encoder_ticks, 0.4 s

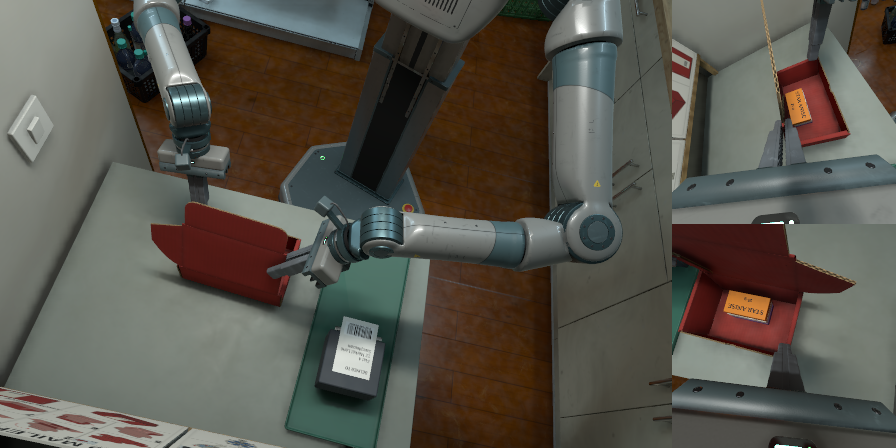R joints 45 40 -61 104 52 -73 33, 623 -179 941, 28 23 -93, 38 -92 -12, 0. L joints 61 35 -80 100 62 -47 -18, 662 36 1003, 33 -55 -77, -94 -22 -25, 6. Torso joints 894. Base. Camera 960 188 1909, -44 -10 -89, -51 85 15
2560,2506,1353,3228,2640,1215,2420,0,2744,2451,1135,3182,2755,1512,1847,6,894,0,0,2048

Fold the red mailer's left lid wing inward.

2568,2508,1341,3226,2647,1221,2425,0,2791,2396,1155,2967,3116,1418,1649,0,892,0,0,2048
